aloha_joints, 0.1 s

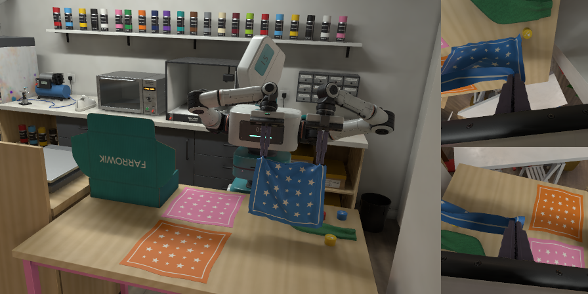R joints 118 5 -77 96 -96 100 85, 452 59 309, 58 5 -81, 9 -100 0, 2. L joints 128 57 -88 111 -80 99 -125, 454 263 310, 43 1 -90, -1 100 1, 2. Torso joints 317. Base. Camera 1704 224 747, -92 -24 -32, -27 96 4
[2.238, 0.998, -1.543, 1.934, -1.388, 1.733, -2.185, 0.02, 2.068, 0.083, -1.346, 1.669, -1.675, 1.741, 1.485, 0.02, 0.317, 0.000, 0.000, 0.000]

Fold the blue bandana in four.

[2.213, 1.023, -1.548, 1.985, -1.403, 1.712, -2.163, 0.00, 2.046, 0.087, -1.363, 1.719, -1.691, 1.729, 1.527, 0.00, 0.317, 0.000, 0.000, 0.000]
